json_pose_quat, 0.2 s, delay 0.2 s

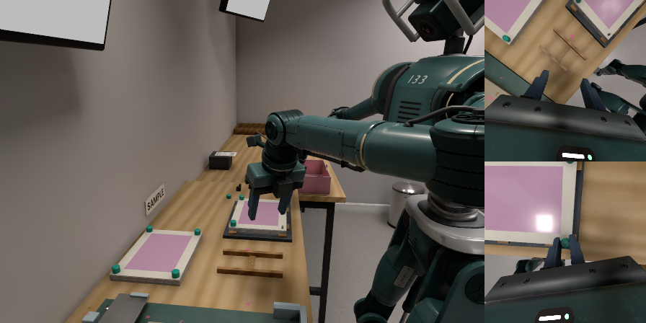R 405 -210 64, 29 8 -95, 26 -97 0, 17. L 442 195 182, 16 -31 -94, -88 -48 1, 62. Base. Camera 417 831 482, 12 -95 -28, -99 -12 0
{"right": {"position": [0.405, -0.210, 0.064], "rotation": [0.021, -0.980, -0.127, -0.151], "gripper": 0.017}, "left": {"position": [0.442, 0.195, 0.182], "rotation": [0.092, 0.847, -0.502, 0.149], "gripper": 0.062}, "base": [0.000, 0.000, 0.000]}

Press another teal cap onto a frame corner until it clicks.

{"right": {"position": [0.405, -0.210, 0.056], "gripper": 0.000}}
